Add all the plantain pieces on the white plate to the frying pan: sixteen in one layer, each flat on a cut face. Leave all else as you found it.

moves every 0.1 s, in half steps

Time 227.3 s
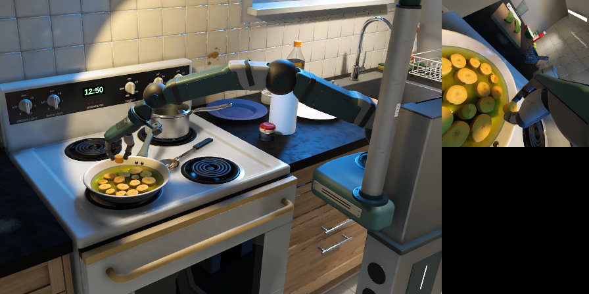C526 R428667571494597525403500476012t515529624i515566625m507545564e546596561

R491550489500498500500
R498546496
R500538500
R500526500
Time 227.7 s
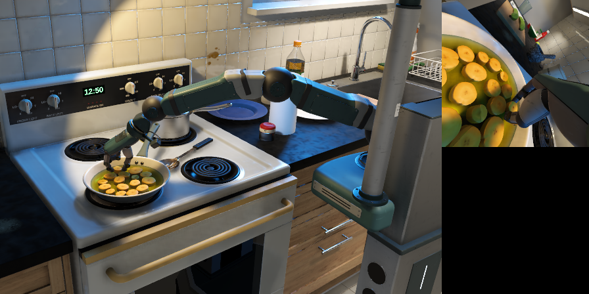C526 R428676570494597525403500475012t515529624i515566625m507545564e544601561

R500514500t500507498i501493498
R501506499t500504499i501495499m500500502
Rt500499500i500499500m500500504
R500500500t500496500i500503500m500499509
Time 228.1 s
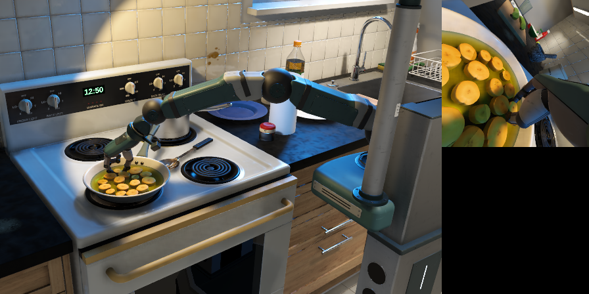C526 R428677570493597525403500475013t515527625i515567625m507544567e543602561

Rt500496500
Rt500497500i500502500
Rm500500502
hold
